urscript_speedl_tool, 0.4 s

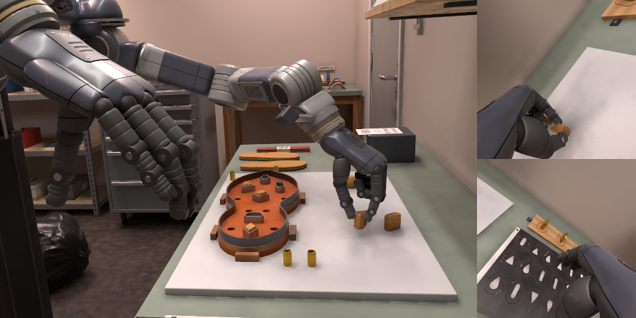R -105 117 365, 0 100 0, 98 0 -20, 96, tips 15 -12 123, 21 106 124, 4 106 125, -13 107 122, -28 104 102. L 183 281 713, 0 100 0, -86 0 50, 2, tips 15 -35 124, 16 -60 126, 6 -44 71, -9 -40 63, -21 -39 57. Base. Camera 331, -1 24 97, 100 6 0

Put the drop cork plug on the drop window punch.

speedl(in_tool([0.000, 0.000, 0.000, 0.00, 0.00, 0.00]), a=5) # right
rq_move(0) # right
set_thumb([0.000, 0.000, 0.000]) # right
set_index([0.000, 0.000, 0.000]) # right
set_middle([0.000, 0.000, 0.000]) # right
set_ring([0.000, 0.000, 0.000]) # right
set_little([0.000, 0.000, 0.000]) # right
speedl(in_tool([-0.041, 0.069, -0.075, 0.00, 0.00, -0.21]), a=5) # left
rq_move(255) # left
set_thumb([0.000, 0.000, 0.000]) # left
set_index([0.000, 0.000, 0.000]) # left
set_middle([0.000, -0.001, -0.011]) # left
set_ring([0.000, 0.000, -0.011]) # left
set_little([0.001, -0.003, -0.007]) # left
set_base([0.000, 0.000, 0.000])
